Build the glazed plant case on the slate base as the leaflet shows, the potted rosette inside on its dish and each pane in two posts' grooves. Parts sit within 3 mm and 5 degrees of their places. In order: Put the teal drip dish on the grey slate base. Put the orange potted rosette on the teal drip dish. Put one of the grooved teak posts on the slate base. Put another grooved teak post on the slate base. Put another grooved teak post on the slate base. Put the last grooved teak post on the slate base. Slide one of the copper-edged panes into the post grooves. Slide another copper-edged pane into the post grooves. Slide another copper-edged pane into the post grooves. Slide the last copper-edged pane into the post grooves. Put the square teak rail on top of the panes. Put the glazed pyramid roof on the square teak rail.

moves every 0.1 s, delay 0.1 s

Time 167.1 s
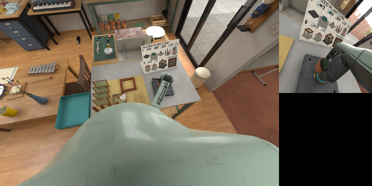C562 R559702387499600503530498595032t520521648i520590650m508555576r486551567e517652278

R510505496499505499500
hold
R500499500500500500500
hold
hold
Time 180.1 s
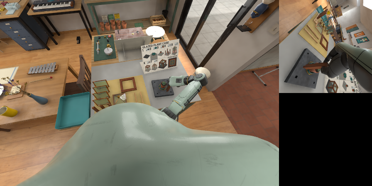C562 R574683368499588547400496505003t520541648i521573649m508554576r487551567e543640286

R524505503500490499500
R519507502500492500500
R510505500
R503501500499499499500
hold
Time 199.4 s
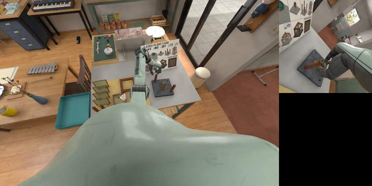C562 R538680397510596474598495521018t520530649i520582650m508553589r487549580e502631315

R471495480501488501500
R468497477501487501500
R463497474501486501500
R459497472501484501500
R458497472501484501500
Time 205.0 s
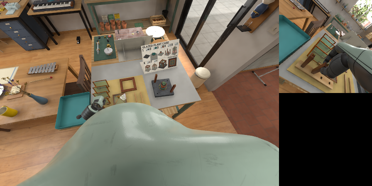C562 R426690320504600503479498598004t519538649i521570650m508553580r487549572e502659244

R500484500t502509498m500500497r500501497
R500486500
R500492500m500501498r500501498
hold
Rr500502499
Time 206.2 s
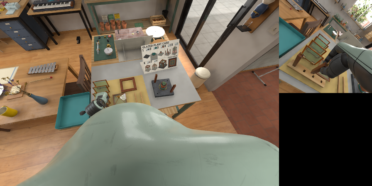C562 R437681324504600503480498598005t520538649i521570650m509554576r487552568e504659242

R548499517
R547500517500501499500
R546500517501502499500
R546500516
R545500516
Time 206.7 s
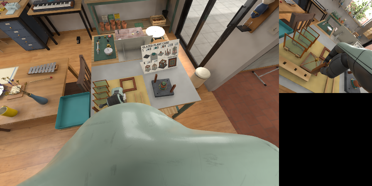C562 R466681335504600502482498598005t520538649i521570650m509554576r487552568e506658232

R544500516500501499500
R544501517500502499500
R546501518
R548501518500502499500
R550501518
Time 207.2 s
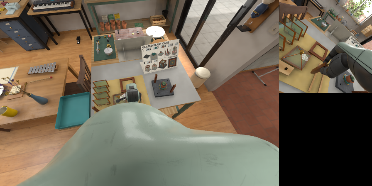C562 R489681343504600502483498599005t520538649i521570650m509554576r487552568e501659234

R550501519500502499500
R550501519
R550501519500502499500
R550501519
R549502520500502499500
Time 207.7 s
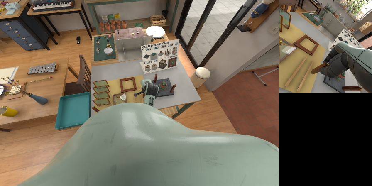C562 R517682353504600502486499599005t520538649i521570650m509554576r487552568e501659247

R549502520
R548503519500502499500
R544504517
R534506513500502499500
R523507509
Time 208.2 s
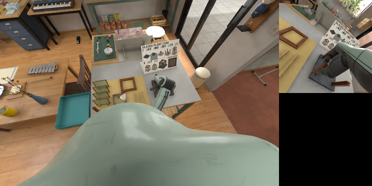C562 R543683363504600501489499599005t520538649i521570650m509554576r487552568e510657263

R510504504
hold
hold
hold
R500503500501501499500
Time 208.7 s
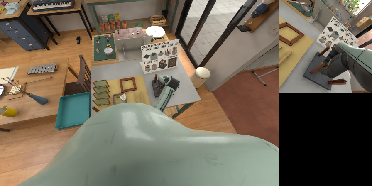C562 R549685366505600501490499599005t520538649i521570650m509554576r487552568e513656266

R499506500
R499506500
R500504500
R501503501
R501503501
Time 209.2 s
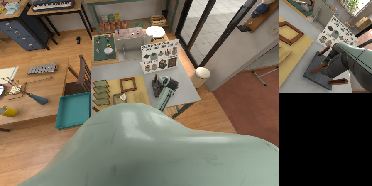C562 R549688366505600502491499600005t520538649i521570650m509554576r487552568e512657265

R500504500
R499504499
hold
hold
hold
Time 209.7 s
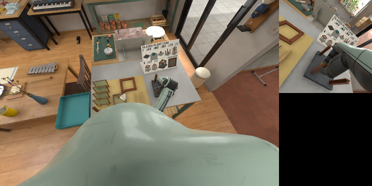C562 R549689366505600502491498600005t520538649i521570650m509554576r487552568e512657264

R500504500
R500508500
R500508500
R500506500
hold
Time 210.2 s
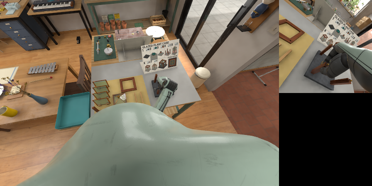C562 R549692366505600502491499600005t520538649i521570650m509554576r487552568e511657264

R500501500
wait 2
Rt502507498i501494498
Rt500502499i500498499
Rt500499500i500501500
hold
Rt500499500i500501500
Rt500499500i500501500
Rt500497500i499503500
Rt500494500i499508500m500499503r500498503
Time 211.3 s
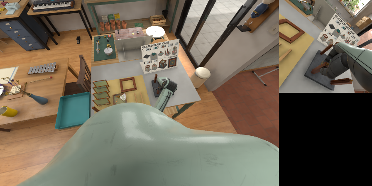C562 R549693366505600502491499600008t520536649i521572650m509554576r487552568e511657263

Rt500494500i499508500m500498505r500497507
R500500500t500497500m499499509r500497508
Rt500501500r500499507
Rt500501500m500501505r500500505
Rm500500503r500500503
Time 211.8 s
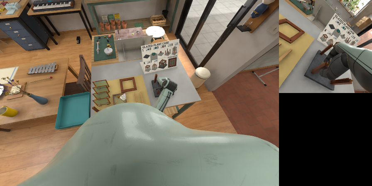C562 R549693366505600502491498600016t519531649i520581651m508553585r487549577e511657263

Rm500500503
Rr500500501
Rm500500502
hold
R500497500
R500482500
R497468499t500499500
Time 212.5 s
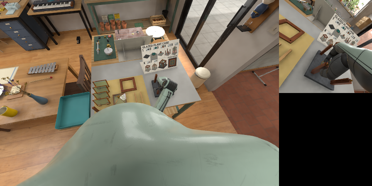C562 R549691366505600502491499600016t520531649i520581651m508552589r487549579e511657264

R480473492500495500500i500501500
R461485485499489500500
R451495482499486500500
R448499481500484500500
R448501481500483501500
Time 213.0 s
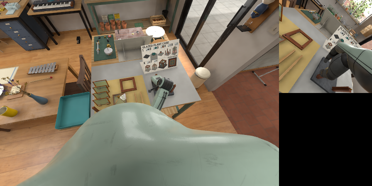C562 R532681360506600503475499597017t519530649i520582651m508552589r487549579e508658260

R449502481499483501500
R449502481499483501500
R448502481499482501500
R447501481500482501500
R448500481500482501500
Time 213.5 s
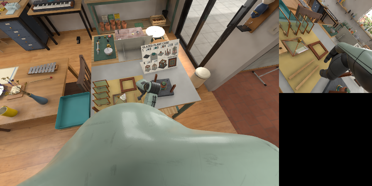C562 R504682350505600504445499584017t519530649i520582651m508552589r487549579e502659249

R448500481499482502500
R448500482499482502500
R448500482500482501500
R448499481500482501500
R448499481499482501500
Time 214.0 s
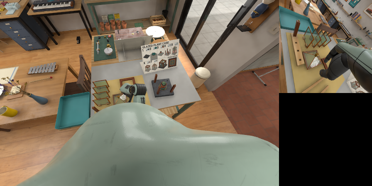C562 R476682339504600506421499561017t519530649i520582651m508552589r487549579e500659243

R448499482499482502500
R449498483500481502500
R449497482500481501500
R448497482499482501500
R448497482499482502500
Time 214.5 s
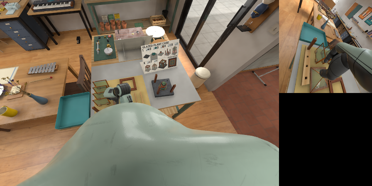C562 R448681330502600506405500530017t519530649i520582651m508552589r487549579e500659246

R448497482499481502500
R448497483500481501500
R449497483500481501500
R452498484499481502500
R462501487499483502500
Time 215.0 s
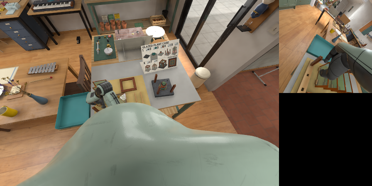C562 R420679320499600506400500496017t519530649i520582651m508552589r487549579e493658257

R473503491499487501500
R486503495500493501500
hold
R500500500
hold
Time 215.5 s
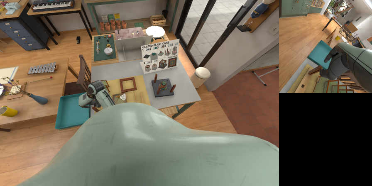C562 R410680317498600505402499480017t519530649i520582651m508552589r487549580e488657262

hold
hold
R500509500499499500500
R500517500
R500521500
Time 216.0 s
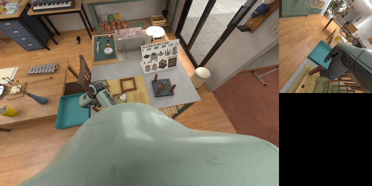C562 R410683317497600504402498479017t519530649i520582651m508552589r487549580e488657262

R500521500
R500517500
R500513500
hold
R500502500
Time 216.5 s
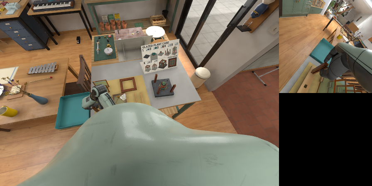C562 R410692317497600504402498479017t519530649i520582651m508552589r487549580e489658260

hold
Rt500504500i500494500
Rt500506500i500493500
Ri501493500
Rt500505500i501492500
Rt500504500i501493500
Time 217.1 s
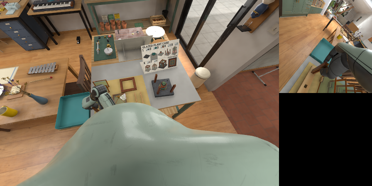C562 R410692317497600504402498479009t520535649i521576651m508552589r487549580e490658260

Rt500504500i501493500
Rt500502499i500496498
Rt500506498i501493497m500500498r500500498
Rt501509497i502491496m500500496r500500496
Ri501492498
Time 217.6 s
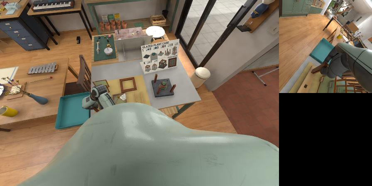C562 R410692317497600504402498479005t519537649i521570650m508552589r487549579e489658260

Rt501509498i501492498m500500496r500500497
Rm500500496r500500497
R500498499m500500496r500500497
R500495500m500500496r500500497
R500491500m500500496r500501497
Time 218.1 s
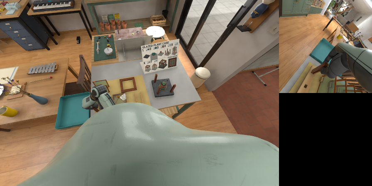C562 R410692317497600504402498479004t519538649i521570650m508553582r487549573e490658260

R500487500
R500486500m500500497r500501497
R500485500
R500488500m500501498r500501498
hold
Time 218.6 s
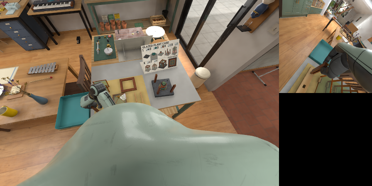C562 R410685317497600505402498479004t519538649i521570651m508553577r487550569e488657261

hold
hold
R508485502500505500500
R518471504500510500500
R530468506500515500500
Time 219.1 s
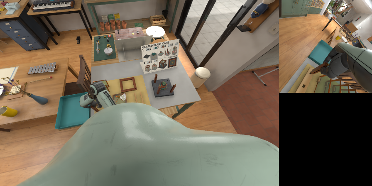C562 R411681317497600505402498482004t519538649i521570651m508554576r487551568e489657261

R539471509500519500500
R544474511500521500500
R546478512499522499500
R547481514499522499500
R547483515500522499500
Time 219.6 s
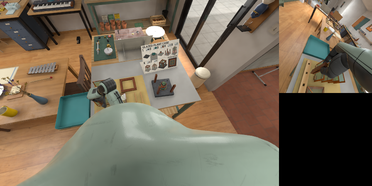C562 R432666322498600505402497517004t519538649i521570651m508554576r487551568e495658256

R547484516500522499500
R548485517500522498500
R548487518500522498500
R547489518500522499500
R547489519500523499500
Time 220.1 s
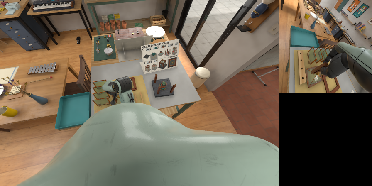C562 R458657331500600505417497556004t519538649i521570651m508554576r487551568e498659254

R547490520500523498500
R547491521500523498500
R547492522500524499500
R547493522500524499500
R547494523500524498500
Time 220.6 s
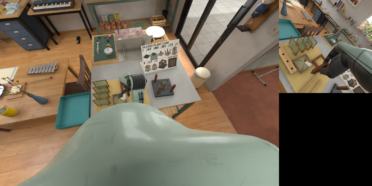C562 R486651343502600504452498588004t519538649i521570651m508554576r487551568e501658260

R546495524500524498500
R546496524500524499500
R545497524500524499500
R545498525500525499500
R545499526500525498500
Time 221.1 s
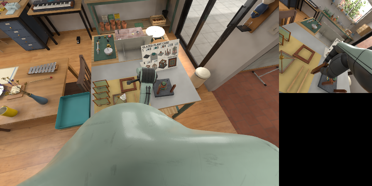C562 R511649356504600501496499600004t519538649i521570651m508554576r487551568e505656271

R545500527500525498500
R544502527501525499500
R543503528501525499500
R543505528500525498500
R542506528500525498500
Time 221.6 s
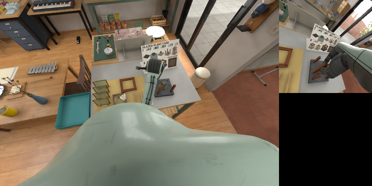C562 R533650369504600499537499593004t519538649i521570651m508554576r487551568e509652280

R541508528501525499500
R541510529501525499500
R541512529500524498500
R539515529500524498500
R535518528501523499500
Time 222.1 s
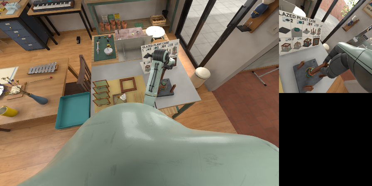C562 R555654385503600496575500566004t519538649i521570651m508554576r487551568e514645295

R532519527501522499500
R528521523501520498500
R524523520501517498500
R521525518501516499500
R518527515500514499500
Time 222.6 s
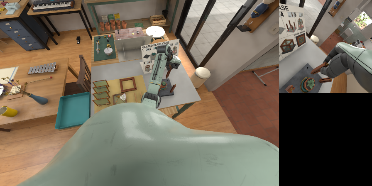C562 R573667399502600495596499529004t519538649i521570651m508554576r487551568e520632311

R514530512500512499500
R511531511501510499500
R506529507501506499500
R503526503501503499500t502508498r500501499
R501516501
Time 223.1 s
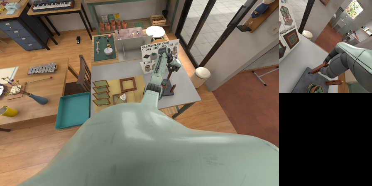C562 R579681405502600495599499511004t519538649i521570651m508554576r487551568e523625318

hold
R499500500500500500500
hold
R500500500
hold
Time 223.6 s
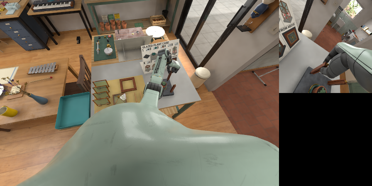C562 R579685405502600495599498510005t520538649i521570651m508554576r487552567e523624318

R500503500501498500500
R499505500501497500500
R500505499
R500504500
R500504499
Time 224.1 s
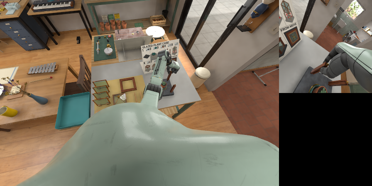C562 R579687405502600496599498513005t520538649i521570651m508554576r487552567e523626317

R501503500
R501503500
R500503500
R499503500
hold
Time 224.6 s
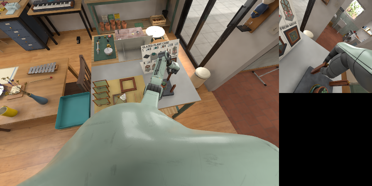C562 R580689405502600496599498513005t520538649i521570651m508554576r487552567e523626317

hold
hold
R500503500
R500507500
R500507500
R500506500
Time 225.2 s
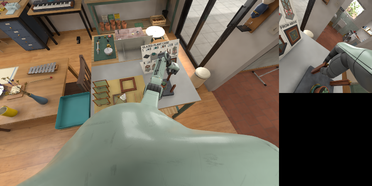C562 R579691405502600496599498513005t520538649i521570651m508554576r487552567e523625318

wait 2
Rt501506498i501494498
Rt500502499i500498499
Rt500499500i500501500
hold
Rt500499500i500501500
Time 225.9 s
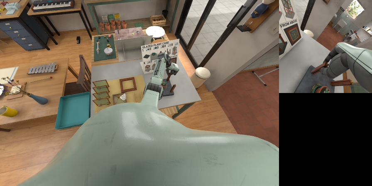C562 R580693405502600496599498513007t520536649i521572651m508554576r487552567e523625318

Rt500499500i500501500
Rt500497500i499503500
Rt500494500i499508500m500499503r500498503
Rt500494500i499508499m500497505r500497507
Rt500497500m500499509r500497508
Rt500501500m500501506r500499507
Rt500501500i500501500m500500504r500500505
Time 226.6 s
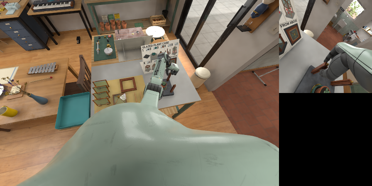C562 R580693405502600496599498513016t520530649i520580650m508551582r487549574e523625318

R500499500t500501500m500500503r500500504
R500490500
R500480500m500500503
R499473500
R499472499m499501502
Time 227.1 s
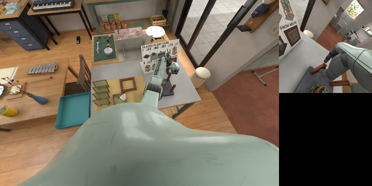C562 R580688405502600496599498513016t520531649i520581650m508552587r487548579e523626317

R500477500
R501485500
R500492500
hold
hold
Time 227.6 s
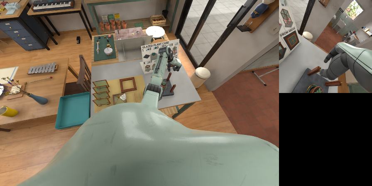C562 R579678405502600496599498513016t520531649i521581650m508553589r487548579e523626317

hold
Rt500499500i500502501m500500501
Rt499490502i500511502m500500513
Rt499474503i503526503m499517541
Rt500467501i508536500m498544555
Rt501467497i507527498m500568543
